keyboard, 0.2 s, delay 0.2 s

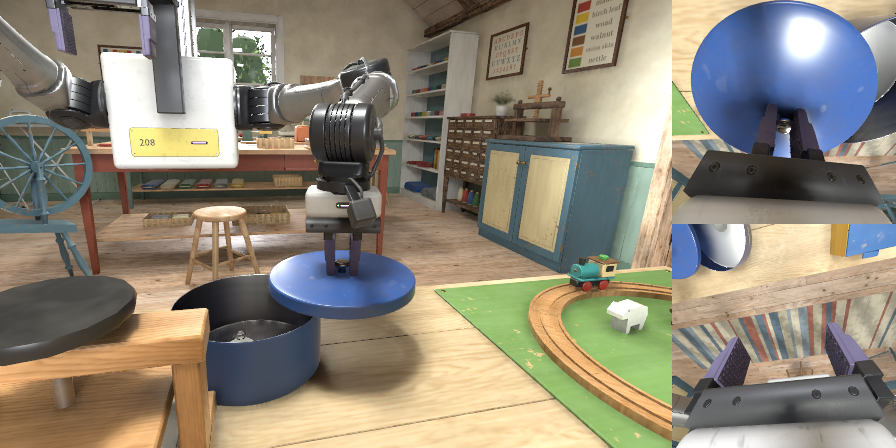R -324 -100 578, 0 100 0, -97 0 -23, 94. L 12 183 484, 1 100 0, -100 1 1, 20. Camera 320, 1 26 97, 100 -2 0

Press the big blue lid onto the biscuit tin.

L> a43 f2 s7 x19
